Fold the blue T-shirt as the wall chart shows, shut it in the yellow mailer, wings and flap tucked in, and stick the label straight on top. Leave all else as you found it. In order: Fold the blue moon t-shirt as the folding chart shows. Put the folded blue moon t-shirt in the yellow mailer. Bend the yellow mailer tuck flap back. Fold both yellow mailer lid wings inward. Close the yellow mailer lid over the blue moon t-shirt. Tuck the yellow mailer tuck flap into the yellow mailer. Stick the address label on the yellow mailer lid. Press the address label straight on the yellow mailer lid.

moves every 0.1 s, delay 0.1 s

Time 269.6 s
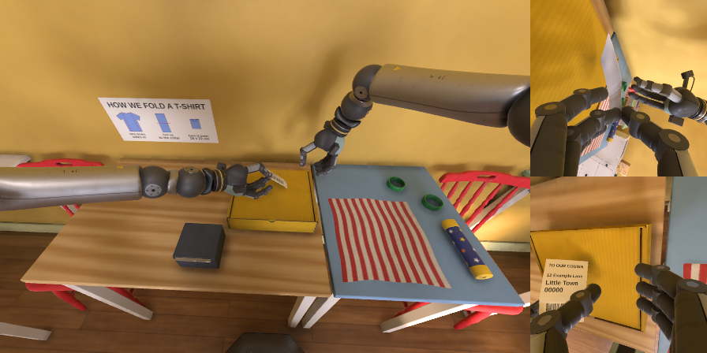C546 R543617376466594501594534498040t500470645i523527647m500528646r477528646e600531307 L503615358579540546529409529000t500511645i523479646m500497643r477479646e383556293 E502546

hold
L500499499
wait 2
R497499498 L500500499
R495500497
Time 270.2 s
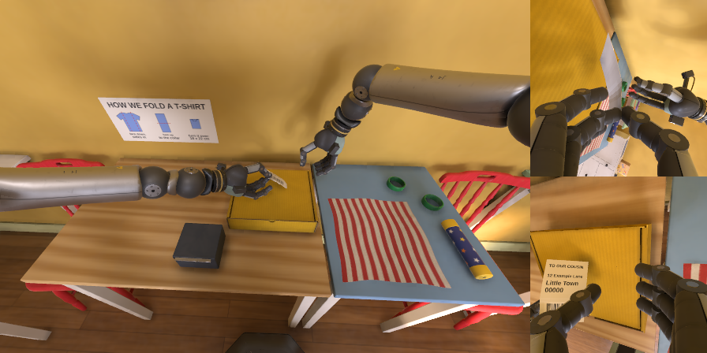C546 R543617376466594501594534498040t500470645i523527647m500528646r477528646e600531307 L503615358579540546529409529000t500511645i523479646m500497643r477479646e383556293 E502546

R491500495 L500501499
R488500494 L500502499
R485501493 L500504499
R482503492 L500505499
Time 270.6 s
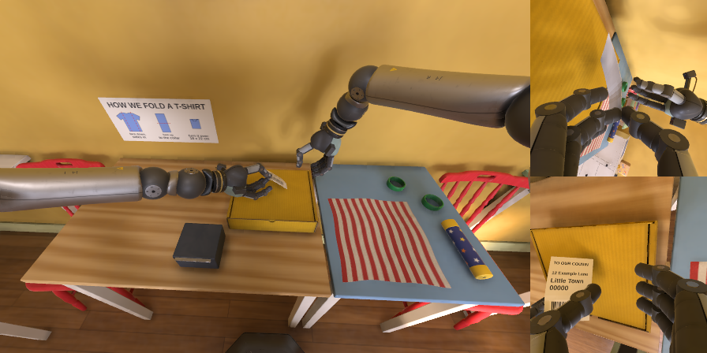C546 R539618374466594501594534498040t500470645i523527647m500528646r477528646e599531308 L503616358579540546529409529000t500511645i523479646m500497643r477479646e383557293 E502546

R479503492 L500506498
R478504493 L499507497e502501502
R478505494 L498508496
R479506496 L497508496500500500500
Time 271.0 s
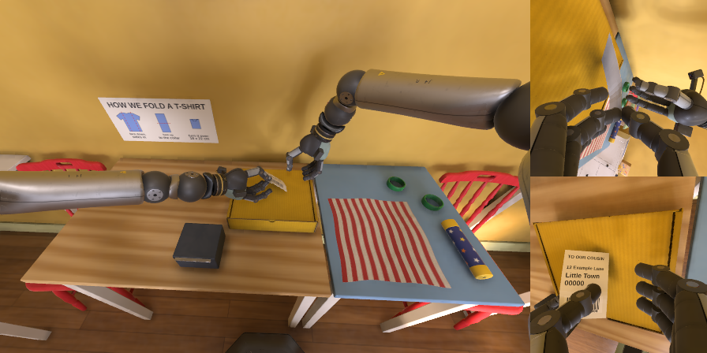C546 R530620371466594501594534498040t500470645i523527647m500528646r477528646e597532309 L502619358579540546529409529000t500511645i523479646m500497643r477479646e383558293 E502546

R478507497 L497509495
R479507499 L497509495
R481508499 L498508496
R483509499 L499506497
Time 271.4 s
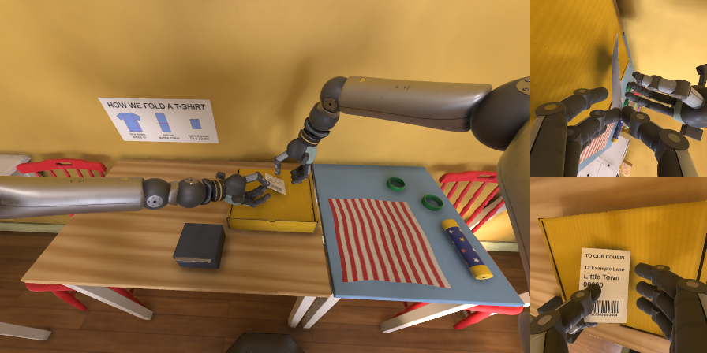C546 R520623371466594501594534498040t500470645i523527647m500528646r477528646e591534312 L501623356579540546529409529000t500511645i523479646m500497643r477479646e383560293 E502546

R485508500 L500505497
R488507500 L500505498
R492504499 L500503498
R496502499 L500501498
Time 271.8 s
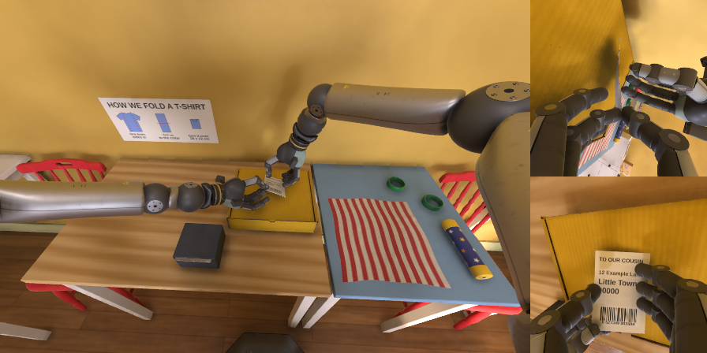C546 R514627371466594501594534498040t500470645i523527647m500528646r477528646e586537314 L501626355579540546529409529000t500511645i523479646m500497643r477479646e383561292 E502546

R498501499 L501500498
R500500499 L501500499
hold
hold
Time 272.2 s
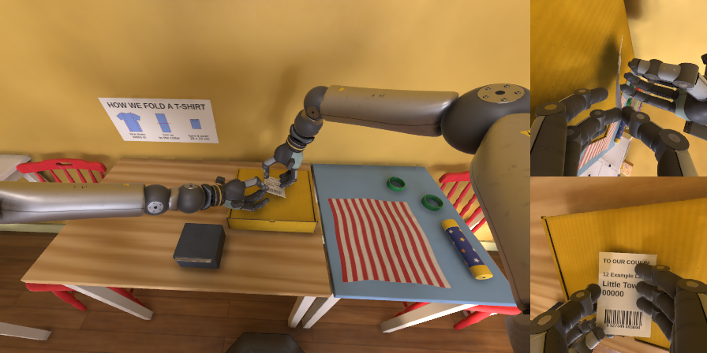C546 R512628371466594501594534498040t500470645i523527647m500528646r477528646e585538314 L501627355579540546529409529000t500511645i523479646m500497643r477479646e383562292 E502546

R501499500500498498500t500502500i500498500m500499501r500499500
R500499501501496497500t500505500i500496500m500496501r500495500
R499499504501494495500i500496500
R499499505501491493500t500501500i500499500m500499500r500500501
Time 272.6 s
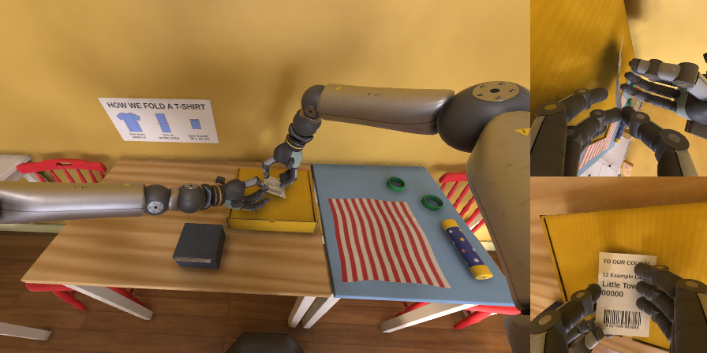C546 R512628372469595500595531502037t500472645i523525647m500526647r477526646e580536315 L501627355579540546529409529000t500511645i523479646m500497643r477479646e383562292 E502546

R499499507502489491500t500506499i500496499m500497499r500498500 L501499499
R499500507502487489500t500502500i500499500m500498500
R499500508503486488500t500504499i500498499m500497499
R499500508503486488500t500499500i500501500m500499500 L501499499500499500500
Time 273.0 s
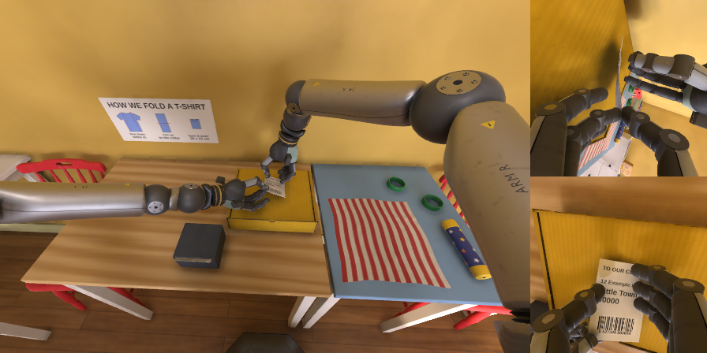C546 R512628375483599498596517520030t500476645i523523646m500524647r477524647e564533316 L501627355579540546529409529000t500511645i523479646m500497643r477479646e383562292 E502546

R499500507502488490500t500499500
R499499505502490492500
R501500503501492494500
R501501502501495496500 L502499499
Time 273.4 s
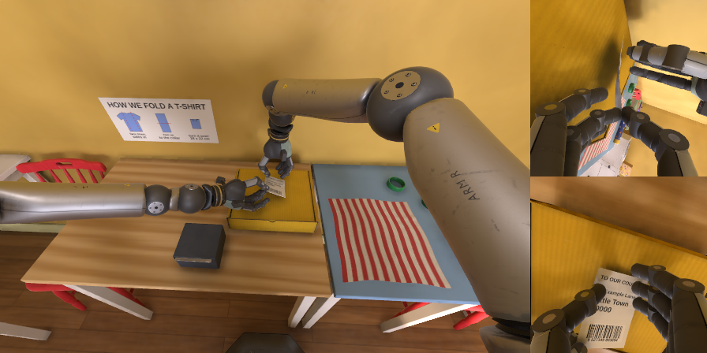C546 R511628379497600499593503537030t500476645i523523646m500523646r477523646e551533315 L501627355579540546529409530000t500511645i523479646m500497643r477479646e384562292 E502546

R501502500501498498500 L502499499500499500500
R501503498
R501504498
R501506498
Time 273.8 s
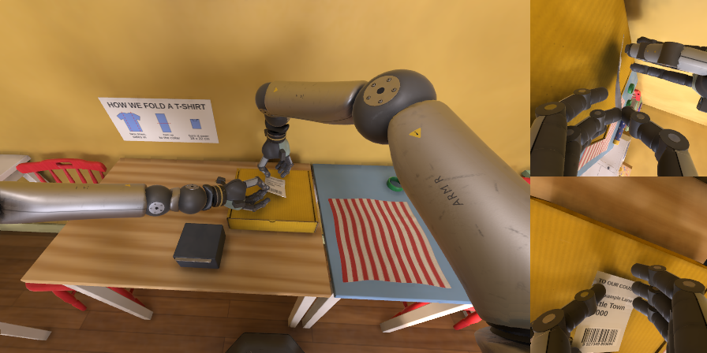C546 R511630379500600500592500540030t500476645i523523646m500523646r477523646e549534315 L501627355578540547529409530000t500511645i523479646m500497643r477479646e384562293 E502546

R501507498 L501499499
R501507498
R501506498 L502499499500499500500
R501506498
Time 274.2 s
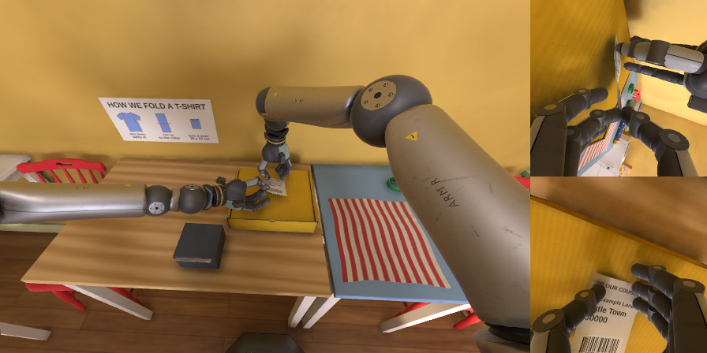C546 R511632379500600500592500540030t500476645i523523646m500523646r477523646e549535315 L501627355578540547529409530000t500511645i523479646m500497643r477479646e384562293 E502546

R502504498
R502502499
hold
hold
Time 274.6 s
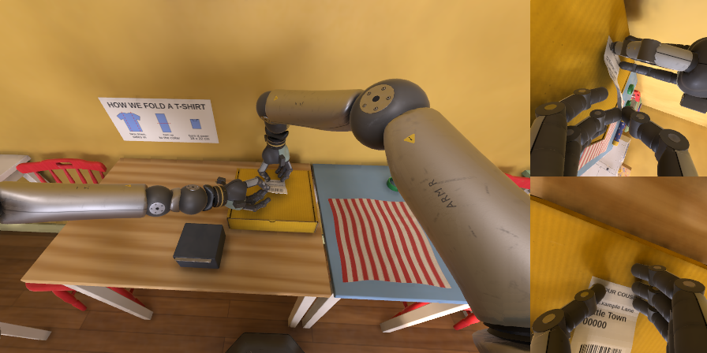C546 R511635379500600500592500540030t500476645i523523646m500523646r477523646e549537315 L502627355578540548528409530000t500511645i523479646m500497643r477479646e384562293 E502546

R501499498
hold
Lt500497499m500504498
R501500498 Lt500499500m500501499
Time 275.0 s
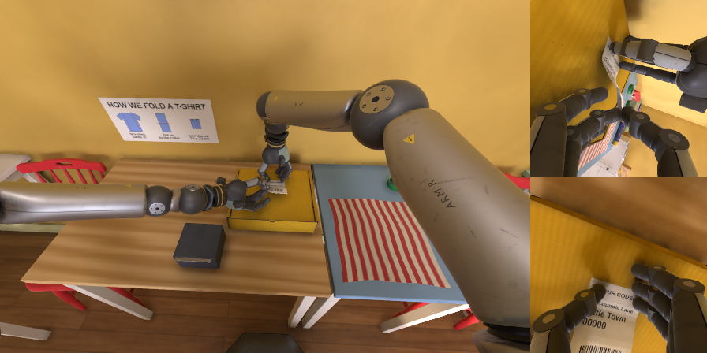C546 R511635379500600500592500540030t500476645i523523646m500523646r477523646e549537315 L502627355578540548528409530000t500511645i523479646m500497643r477479646e384562293 E502546

R501501498 Lt500501500m500499500
Li500499500r500499500
R501501499 Lt500502500i500498500m500499500r500498500
L499499497m500499500
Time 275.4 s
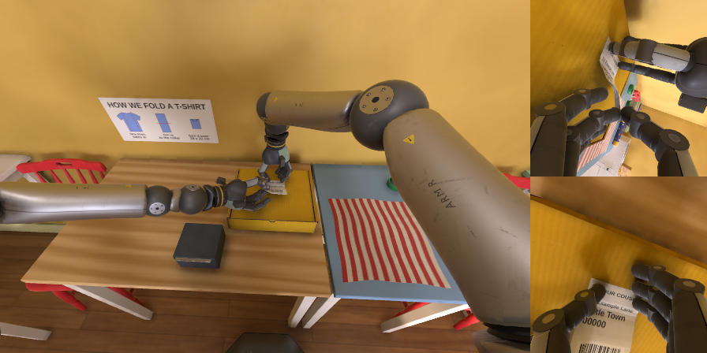C546 R511635379500600500592500540030t500475645i523523646m500523646r477523646e549537315 L501627355578540548528409530000t500511645i523479646m500495643r477479646e384562293 E502546

L497499494t500504500i500496500m500497500r500496500
L494499490t500508500i500494500m500490501r500494500
Rt500500501r500501501 L491499488t500510500i500495500m500486502r500495500
L488498485i500498500m500485502r500498500
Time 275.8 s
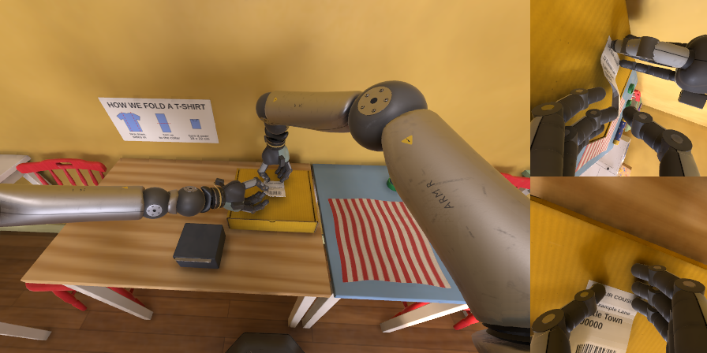C546 R511635379500600500592500540030t500475645i523523646m500523646r477522646e548537315 L500627353578540548528409530007t500515645i523475646m500490644r477475647e382562291 E502546

L486498484m500488502r500501500
L485497484i500502500m500492501r500502500
L484496485i500503500r500503500
L484494486i500503500r500503500
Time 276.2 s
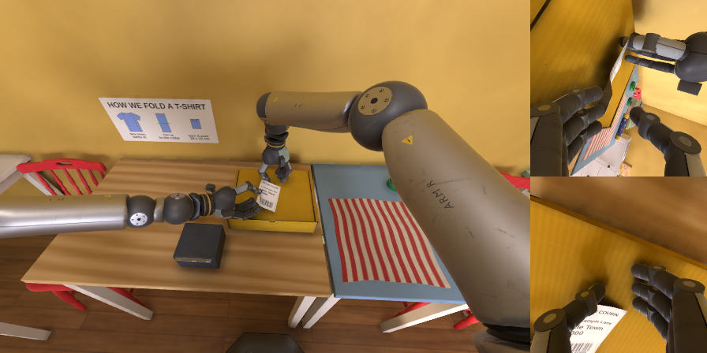C546 R511635379500600500592500540030t500475645i523523646m500523646r477523647e549537315 L494626347578540548528409530030t500522645i523473646m500475647r477474647e376562284 E502546

Rt500500499i500500501 L483492487i500503500m500500501r500503500
L483489488i500503500m500502500r500503500e489491482
L484488490i500503500m500503500r500503500
L486488492m500504500
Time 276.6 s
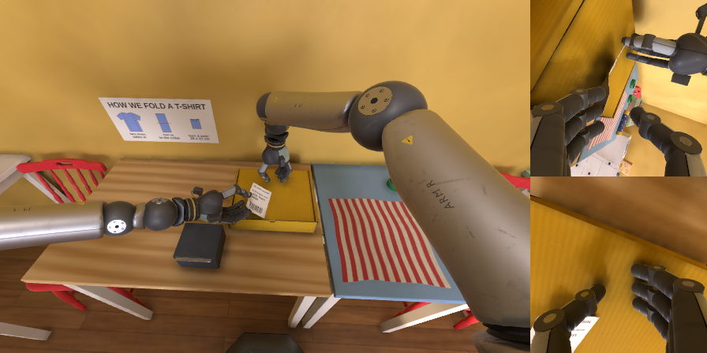C546 R511635379500600500592500540030t500475645i523523647m500523646r477523647e549537315 L486623341578540548528409530032t500523645i523477646m500473647r477477646e370559275 E502546

L489490493m500504500
L492492496m500504500
L495494497m500503500
Lm500503500
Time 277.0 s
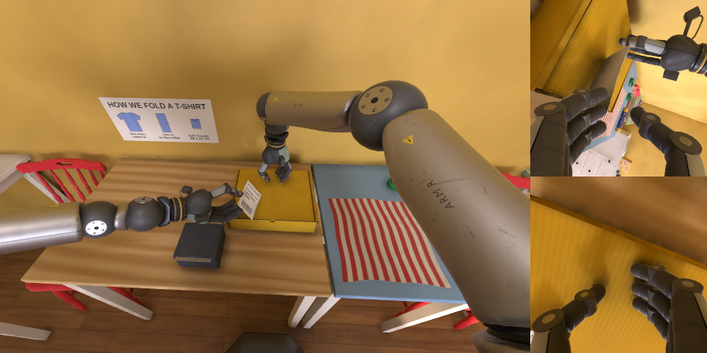C546 R511635379500600500592500540030t500475645i523523647m500523646r477523647e549537316 L480618339578540548528409530027t500523645i523479646m500478647r477479646e366556267 E502546

L500499499
hold
hold
Lt500491500m500499500
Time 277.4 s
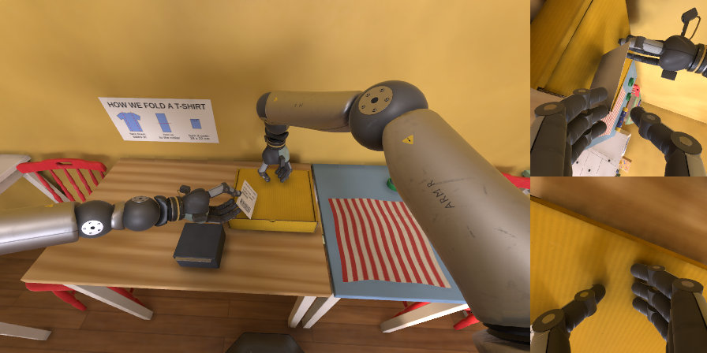C546 R511635379500600500592500540030t500475645i523523647m500523646r477523647e549537316 L480618339578540548528409530025t500523645i523479646m500480647r477479646e366556266 E502546

Lt500490499m500505500
Lt500490499m500510497
Lt500489498
Ri500501500 Lt500491498
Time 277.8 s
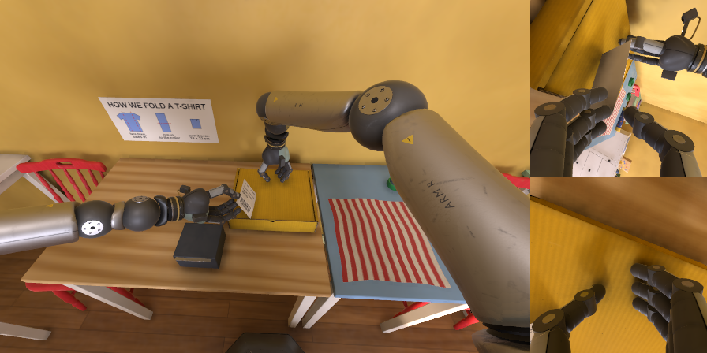C546 R511635379500600500592500540030t500475645i523523647m500523646r477523647e549537316 L480618339578540548528409530010t500514645i523479646m500486646r477479646e366556266 E502546

hold
hold
Lt500498500
Lt500498500
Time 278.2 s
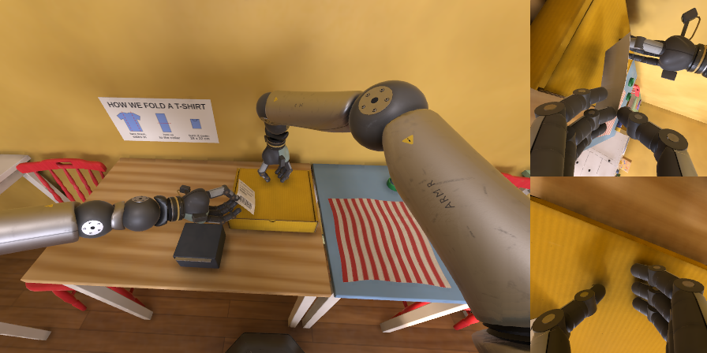C546 R511635379500600500592500540030t500475645i523523646m500523646r477523647e549537316 L480618339578540548528409530000t500507643i523479646m500489644r477479646e366556266 E502546

Lt500497500
hold
hold
Lt500499500
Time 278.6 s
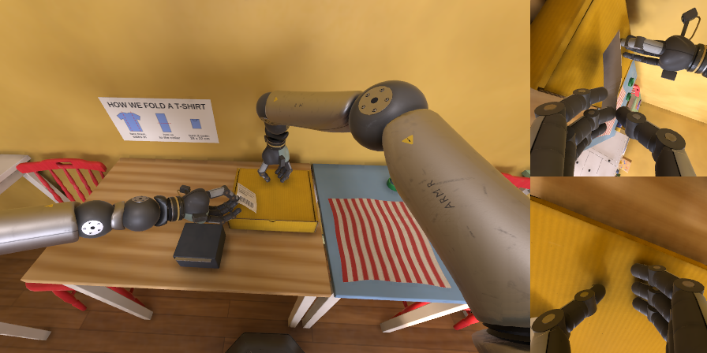C546 R511635379500600500592500540030t500475645i523523646m500523646r477523647e549537316 L480618339578540548528409530000t500505643i523479646m500489644r477479646e366556266 E502546

Lt500501500
Lt500502500
L502499500t500503500
Lt500502500
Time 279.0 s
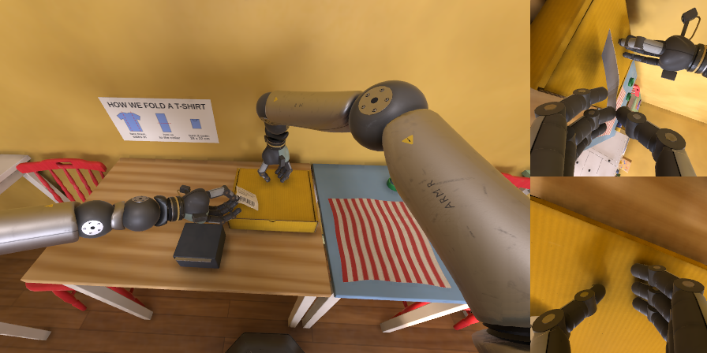C546 R511635379500600500592500540030t500475645i523523646m500523646r477523647e549537316 L480618339578540548528409530000t500507644i523479646m500490644r477479646e366556267 E502546

L501499499t500500499
hold
hold
R502496498 L501497499t500499500
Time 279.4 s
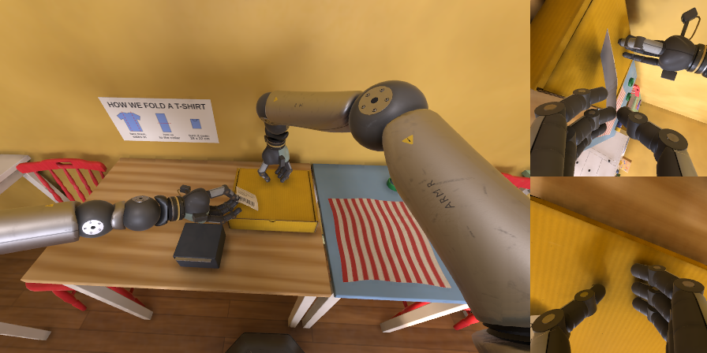C546 R511635379500600500592500540030t500475645i523523646m500523646r477523647e549537316 L480618339578540548528409530000t500507643i523479646m500490644r477479646e366556267 E502546

R502492498 L501495499
R503486499 L501492499
R505482498 L501490499500501500500
R509479498 L501487500
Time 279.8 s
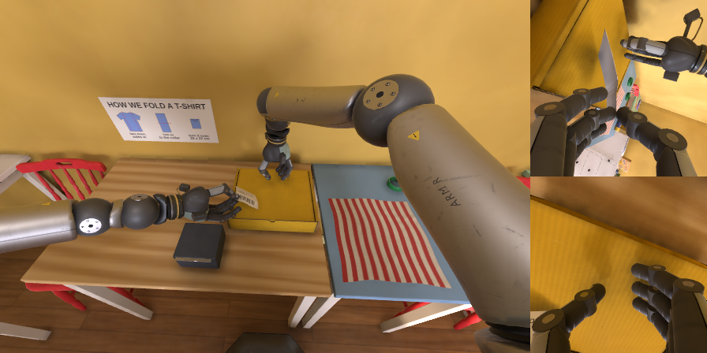C546 R512631379500600500592500540030t500475645i523523647m500523646r477523647e549535315 L480616339578540548528409530000t500507643i523479646m500490644r477479646e366556266 E502546

R513478499 L502486500500501500500t500499500
R518479500i500499500 L502485499
R521480502 L502485499500501500500
R522484502 L501487499t500499501
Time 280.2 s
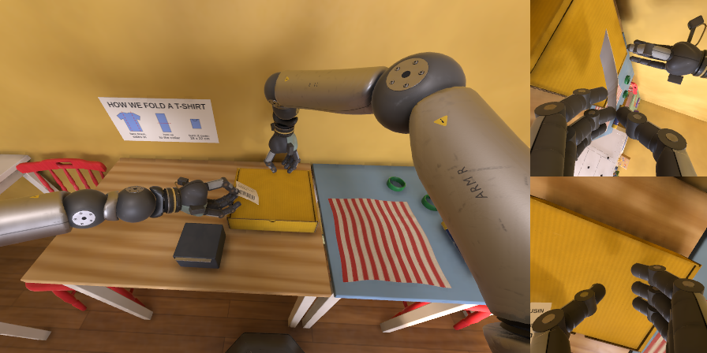C546 R518622380500600500592500540030t500475645i523523647m500523646r477523647e554528314 L480610339579540546529409530000t500506643i523479646m500490644r477479646e365554265 E502546

R520488501 L501489500t500500501
R516492501 L501492500500501501500
R511495500 L501495499t500501501
R506498499 L501497499t500500499
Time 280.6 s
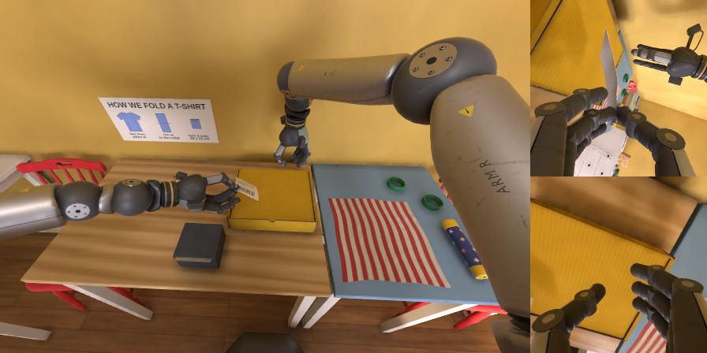C546 R526617381500600500592500540030t500475645i523523647m500523646r477523647e559524314 L480606339579541545530409530000t500507644i523479646m500490644r477479646e365553264 E502546

hold
hold
hold
hold
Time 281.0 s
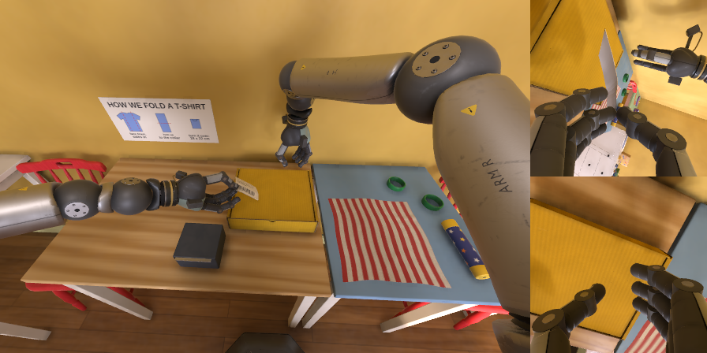C546 R526617381500600500592500540030t500475645i523522647m500523646r477523647e560524313 L480605339579541545530409530000t500507643i523479646m500490644r477479646e365552264 E502546

L504500501
L506500503
L509499506501501500500
L512499508
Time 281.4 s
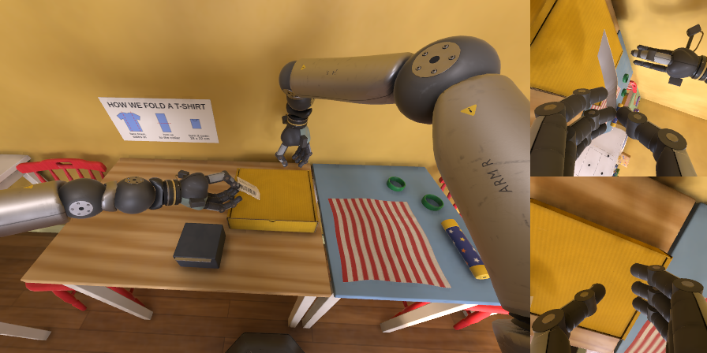C546 R526617381500600500592500540030t500475645i523522647m500523646r477523647e560524314 L483606341580540545530409529000t500507643i523479646m500490644r477479646e366552267 E502546

L515500510500501500500
L517501512500502500500
L519501514500502500500e514497527
L520502515500502500500e516497528
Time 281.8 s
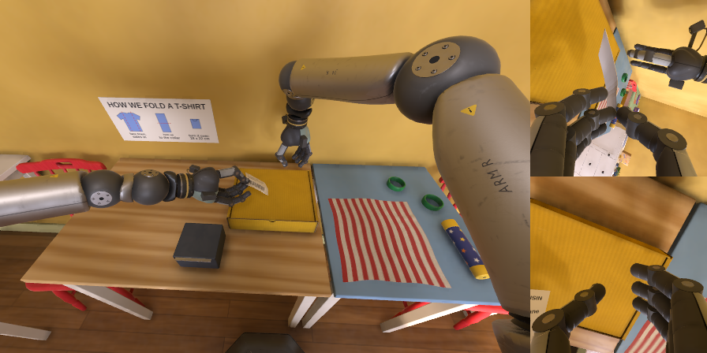C546 R526617381500600500592500540030t500475645i523522647m500523646r477523647e560524313 L488606346581540543530409528000t500507643i523479646m500490644r477479646e369552274 E502546

L520503516e518499527
L520504515500501500500e518501525
L518505513500502500500
L515506511
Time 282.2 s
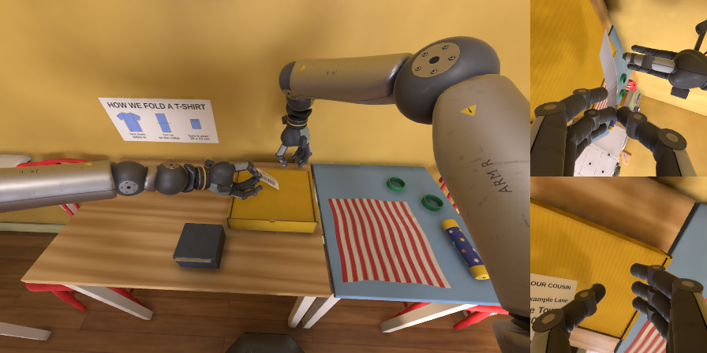C546 R526618381500600500592500540030t500475645i523522647m500523646r477523647e560524313 L498609354582540541531409528000t500507643i523479646m500490644r477479646e378552287 E502546

L512506509
L509506507
R500499498501500500500 L505507504
R499499498502500500500 L504508502
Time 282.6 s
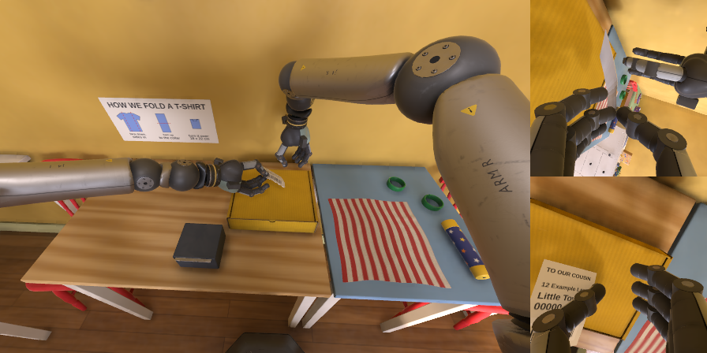C546 R526618381500600500592500540030t500475645i523522647m500523646r477523647e560524313 L501611357582540540531409527000t500507643i523479646m500490644r477479646e381553291 E502546

R497499497503500500500 L502510501
R495500496505500500500 L502512501
R492501495506500500500 L501511499
R491501494507500500500 L501509498
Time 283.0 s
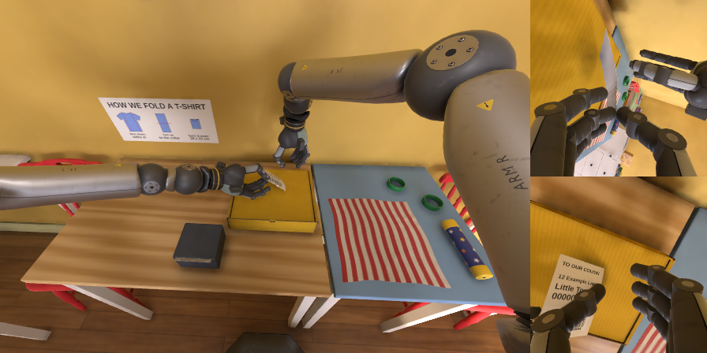C546 R524618380500600506592497540030t500475645i523522647m500523646r477523647e562523313 L502616358582540540531409528000t500507643i523479646m500490644r477479646e383556293 E502546

R490502494507500500500 L499510497
R489503495506500500500 L498510495
R489505497504500500500 L498508495
R489505497503500500500 L498508496
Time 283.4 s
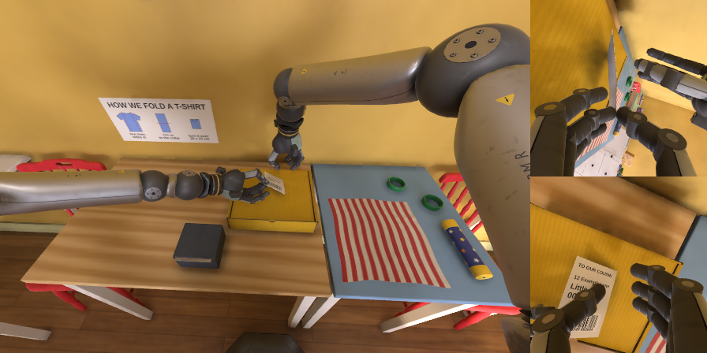C546 R519619379500599515592493540030t500475645i523522647m500523646r477523647e565521312 L501621357582540540531409527000t500507643i523479646m500490644r477479646e383558293 E502546

R489506497 L499508497
R489507498 L499506497
R490509499 L500505497
R492510500 L500505497
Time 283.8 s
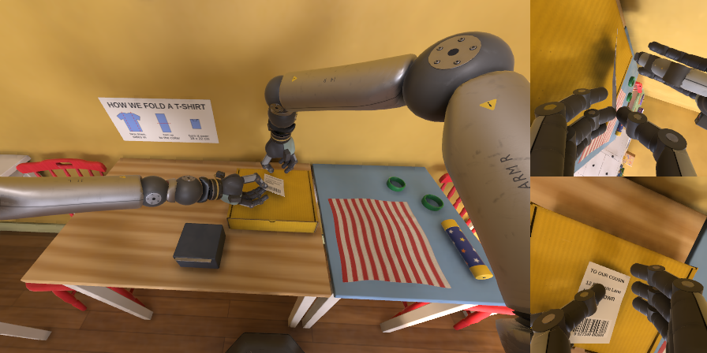C546 R514623378501599517592493539030t500475645i523522647m500523646r477523647e562523313 L500624356582540540531409527000t500507643i523479646m500490644r477479646e383560292 E502546

R493510500 L500504497
R495508499 L500502498
R496505499 L500501499e503499503
R498503499 L501501499
